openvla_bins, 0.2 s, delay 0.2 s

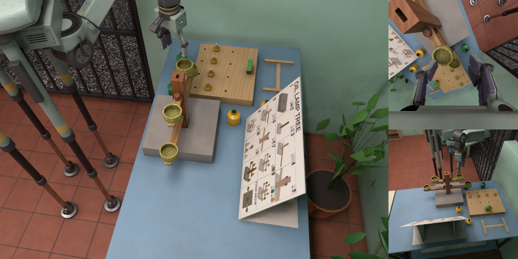R -64 -277 1063, 6 54 84, -78 -50 38, 68. Base. Camera 1033, -4 -58 -82

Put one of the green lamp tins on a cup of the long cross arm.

116 133 162 133 131 126 145 128 128 128
